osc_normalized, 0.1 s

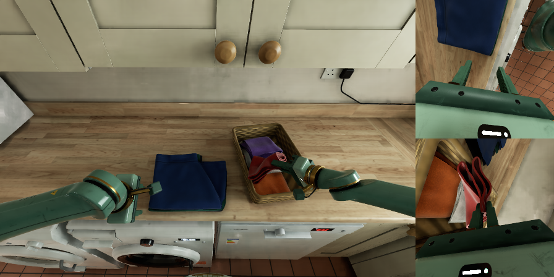R 470 -250 1065, 68 52 -52, 17 58 80, 9. L 327 205 1085, 37 0 -93, -93 0 -37, 57. Base. Head 0 46. Camera 99 0 1583, 70 0 -72, 0 -100 0

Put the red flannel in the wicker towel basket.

[-0.012, -0.017, -0.027, 0.005, -0.014, 0.004, 0.90, 0.000, 0.000, 0.000, 0.000, 0.000, 0.000, -0.04, 0.000, 0.000, 0.000, 0.000, 0.000]
